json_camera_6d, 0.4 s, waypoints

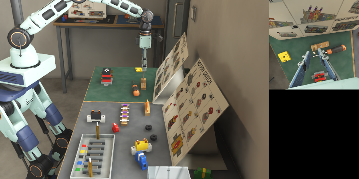R 52 -130 1540, -2 89 45, 1 45 -89, 32. Base. Camera 681, 2 -89 -45
{"arm": {"position": [0.052, -0.130, 1.540], "rotation": [1.000, 0.016, 0.018, 0.009, 0.447, -0.894], "gripper": 0.032}, "base": [0.000, 0.000, 0.000]}

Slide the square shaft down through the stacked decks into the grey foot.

{"arm": {"position": [0.052, -0.121, 1.544], "rotation": [1.000, 0.015, 0.018, 0.009, 0.448, -0.894], "gripper": 0.032}, "base": [0.000, 0.000, 0.000]}
